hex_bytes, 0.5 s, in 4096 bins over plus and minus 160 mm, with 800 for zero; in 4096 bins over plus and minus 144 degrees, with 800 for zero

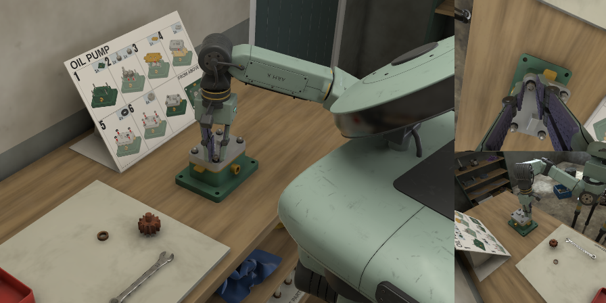R -19 736 1051, 0 100 0, -96 0 26, 19. Base. Camera 848, 1 57 82, 100 -1 0

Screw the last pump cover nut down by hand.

7FE8018018008007B3FFF800800800
